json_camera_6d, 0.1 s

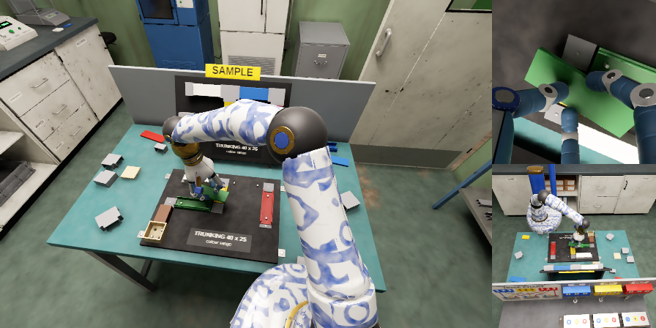R -114 88 730, 23 68 70, -92 -9 39, 26, tips 0 -14 143, 23 8 146, -23 8 147. Base. Camera 1553, 0 -65 -76
{"arm": {"position": [-0.114, 0.088, 0.730], "rotation": [-0.329, 0.728, -0.602, -0.916, -0.091, 0.391], "gripper": 0.026, "thumb": [0.000, -0.014, 0.143], "index": [0.023, 0.008, 0.146], "middle": [-0.023, 0.008, 0.147]}, "base": [0.000, 0.000, 0.000]}

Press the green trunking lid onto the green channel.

{"arm": {"position": [-0.155, 0.098, 0.725], "rotation": [-0.204, 0.753, -0.626, -0.952, -0.003, 0.307], "gripper": 0.011, "thumb": [0.000, -0.014, 0.143], "index": [0.010, 0.006, 0.142], "middle": [-0.010, 0.006, 0.142]}, "base": [0.000, 0.000, 0.000]}
